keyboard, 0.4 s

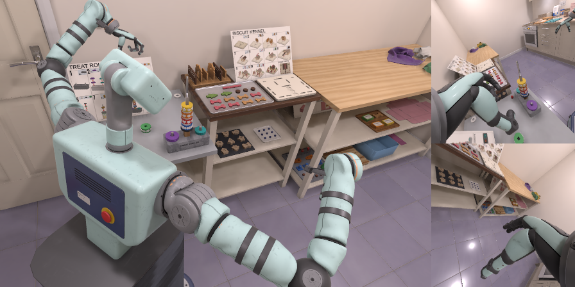R 405 668 590, 1 100 0, 55 -1 84, 81, tips 13 -10 103, 18 89 104, 3 90 105. L -305 518 1114, 18 90 -39, -92 2 -38, 32, tips 13 -9 92, 13 -70 92, 5 -37 63. Base. Camera 942, 5 65 75, 100 -8 0

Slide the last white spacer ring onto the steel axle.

R> d7 f5 w3 L> d8 f1 w4 B 73 -40 -6.1
